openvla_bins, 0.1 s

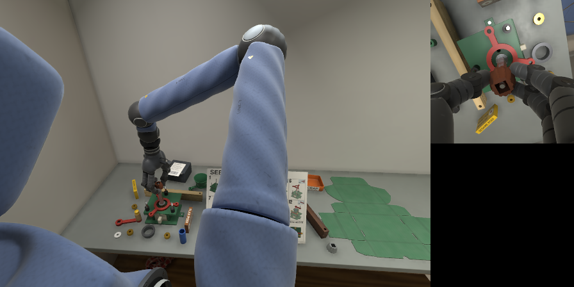R -249 187 890, 0 86 50, -48 44 -76, 24, tips 0 -26 176, 15 19 177, -15 21 177. Base. Camera 798, -1 -86 -51

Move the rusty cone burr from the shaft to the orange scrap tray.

128 128 129 133 129 126 15 128 128 128 128 128 128 128 128 128 128 128 128
